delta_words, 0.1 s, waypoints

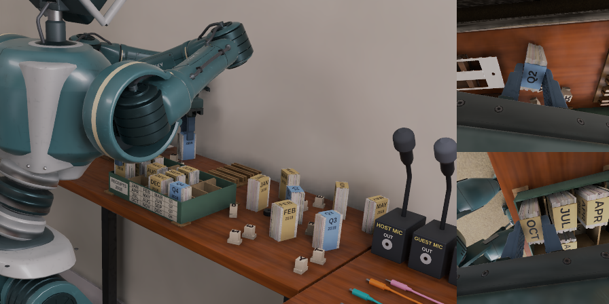R -233 484 1418, 0 100 -1, 67 1 74, 26. L -97 501 1730, 1 100 1, 51 1 -86, 30. Base. Camera 1377, 2 30 95, 100 -5 0

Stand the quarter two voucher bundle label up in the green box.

R down 11 tipaway 0 close 11 L down 1 tipaway 0 close 12 B499500500
